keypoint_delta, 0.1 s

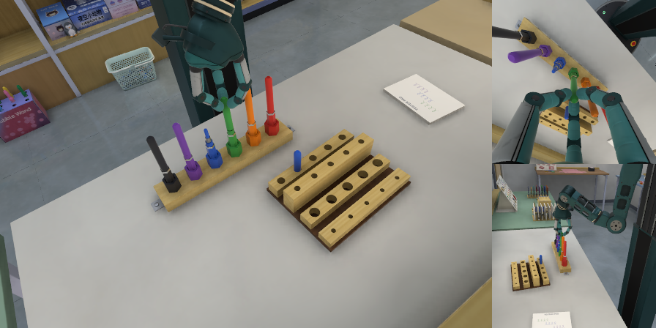R -84 376 469, 0 100 0, 73 0 69, 9, tips 0 -13 151, 12 7 151, -11 6 151. Camera 546, -9 77 64, 99 11 0

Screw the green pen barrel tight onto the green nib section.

R500500499503500513498500485t500509495i487492492m514492492
